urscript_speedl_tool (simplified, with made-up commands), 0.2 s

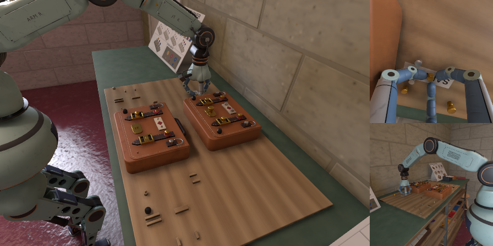R 67 489 789, 0 100 0, -20 0 98, 21, tips 0 -19 133, 16 9 132, -16 9 133. Base. Camera 503, 2 63 78, 100 -3 0

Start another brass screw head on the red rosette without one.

speedl(in_tool([0.000, -0.002, 0.013, 0.00, 0.00, 0.00]), a=5)
rq_move(218)
set_thumb([0.000, 0.000, 0.000])
set_index([0.000, 0.000, 0.000])
set_middle([0.000, 0.000, 0.000])
set_base([0.000, 0.000, 0.00])
